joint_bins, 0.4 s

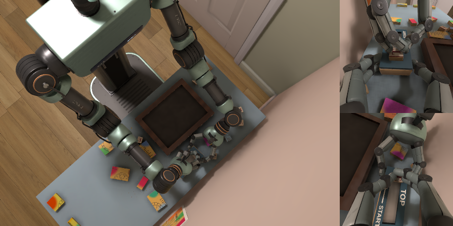R joints 27 -6 69 37 -91 -15, 565 -29 64, 3 67 -74, 93 25 26, 1, tips 0 -8 142, 12 2 141, -12 19 146. L joints 32 -5 44 58 -78 -10, 571 -12 27, 4 -87 -50, -100 -4 0, 59, tips 0 38 145, 12 -37 146, -12 -39 147. Torso joints 756. Base. Camera 523 -128 1361, -12 11 -99, 68 73 0

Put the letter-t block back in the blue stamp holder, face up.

129 129 124 129 131 126 0 128 128 128 128 128 128 128 128 128 129 128 127 128 128 128 90 128 128 128 128 128 128 128 128 128 128 128 128 128
